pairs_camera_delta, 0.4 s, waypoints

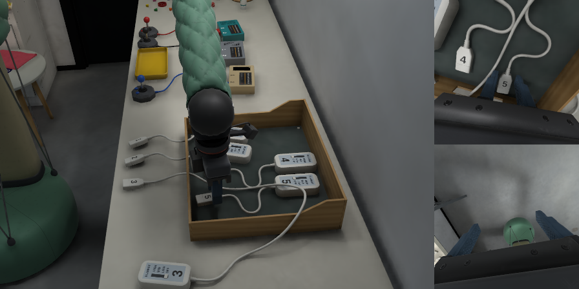R -808 38 648, 3 77 63, -100 7 -4, 110. L -5 101 971, 3 77 64, 22 61 -76, 33. Camera 716, -3 -77 -63

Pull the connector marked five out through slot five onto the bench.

R: position x=+0 y=+0 z=+0 rotation rx=+0.0 ry=+0.0 rz=-0.1 | L: position x=+0 y=+7 z=+7 rotation rx=-0.2 ry=+0.1 rz=-0.2 grip=-21
